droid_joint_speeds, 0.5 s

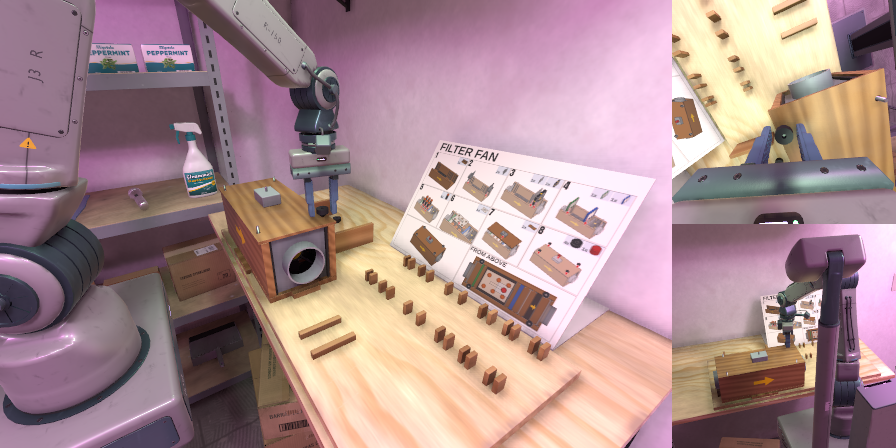R joints 17 16 29 113 -10 54 126, 489 61 177, 0 -1 -100, -95 31 0, 35. Torso joints 591. Base. Camera 211 -458 416, 46 78 -42, 85 -52 -4

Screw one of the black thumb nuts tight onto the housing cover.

[0.32, 0.07, 0.40, -0.01, -0.16, 0.04, -1.93, 0.68, -0.001, 0.000, 0.000, 0.000]
